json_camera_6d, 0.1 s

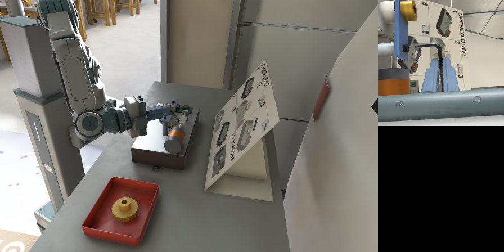R -66 -47 799, 88 -21 42, 6 -84 -54, 5. Base. Camera 573, 5 -83 -55
{"arm": {"position": [-0.066, -0.047, 0.799], "rotation": [-0.469, -0.504, 0.726, 0.057, -0.837, -0.544], "gripper": 0.005}, "base": [0.000, 0.000, 0.000]}

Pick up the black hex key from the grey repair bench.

{"arm": {"position": [-0.067, -0.042, 0.800], "rotation": [-0.469, -0.503, 0.726, 0.056, -0.837, -0.544], "gripper": 0.000}, "base": [0.000, 0.000, 0.000]}
